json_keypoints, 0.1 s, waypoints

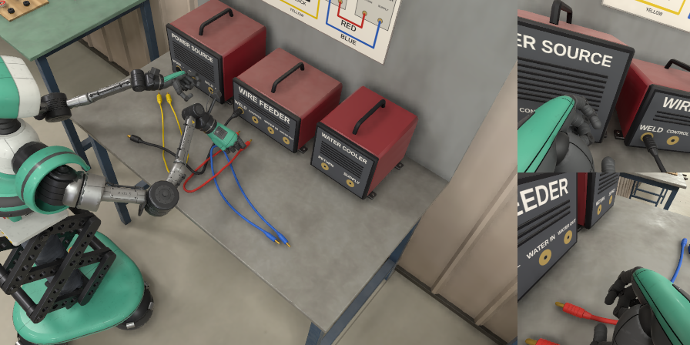R 657 -336 57, 43 6 -90, 7 -100 -4, 16, tips 17 26 106, 17 68 107, 6 44 75, -10 40 66, -22 39 59. L 701 -98 128, 31 -76 -58, -95 -26 -16, 25, tips 16 -19 107, 17 -74 108, 6 -44 75, -10 -40 66, -22 -39 60. Base. Camera -180 -1164 1398, 47 40 -79, 66 -75 2
{"right": {"points": [605.2, -344.1, 164.7, 655.8, -318.8, 57.4, 658.3, -354.2, 56.1], "thumb": [16.9, 25.5, 106.3], "index": [17.2, 68.3, 107.4], "middle": [6.4, 43.8, 74.6], "ring": [-9.9, 40.3, 65.9], "little": [-21.8, 39.3, 59.1]}, "left": {"points": [664.4, -7.3, 197.2, 679.9, -104.1, 124.6, 722.4, -92.4, 131.8], "thumb": [16.0, -19.1, 106.7], "index": [16.6, -73.9, 107.7], "middle": [6.0, -43.8, 74.7], "ring": [-10.1, -40.1, 65.8], "little": [-21.8, -39.5, 59.6]}, "base": [0.0, 0.0, 0.000]}

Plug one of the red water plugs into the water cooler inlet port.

{"right": {"points": [593.2, -359.2, 160.3, 642.0, -333.4, 52.2, 644.9, -369.9, 51.0], "thumb": [16.8, 25.4, 106.3], "index": [17.3, 68.2, 107.3], "middle": [6.4, 43.8, 74.8], "ring": [-9.9, 40.2, 65.8], "little": [-21.6, 39.3, 59.2]}, "left": {"points": [664.5, -7.2, 197.0, 680.2, -104.0, 124.4, 722.4, -92.3, 131.5], "thumb": [16.4, -19.5, 106.3], "index": [16.2, -74.8, 107.2], "middle": [6.0, -43.3, 74.7], "ring": [-10.2, -40.2, 64.9], "little": [-21.3, -39.7, 59.9]}, "base": [0.4, -0.1, 0.000]}
